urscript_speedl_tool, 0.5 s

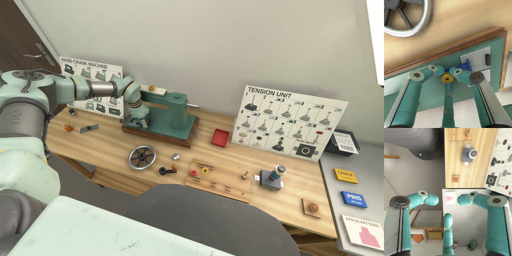R 411 293 97, 0 100 0, 72 0 69, 40, tips 0 -28 133, 24 14 133, -24 14 133. L -250 606 530, 1 99 11, -99 0 11, 21, tips 0 12 147, 15 -8 146, -23 -11 148. Base. Head 16 51. Camera 690, 0 77 63, 100 0 0

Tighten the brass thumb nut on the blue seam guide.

speedl(in_tool([0.000, 0.000, 0.000, 0.00, 0.00, 0.00]), a=5) # right
rq_move(183) # right
set_thumb([0.000, 0.000, 0.000]) # right
set_index([0.000, 0.000, 0.000]) # right
set_middle([0.000, 0.000, 0.000]) # right
speedl(in_tool([-0.002, 0.000, -0.001, 0.01, 0.00, -0.19]), a=5) # left
rq_move(197) # left
set_thumb([0.000, 0.020, 0.000]) # left
set_index([0.010, -0.007, 0.002]) # left
set_middle([-0.013, -0.006, 0.001]) # left
set_base([0.000, 0.000, 0.000])
set_head([0.00, 0.00])
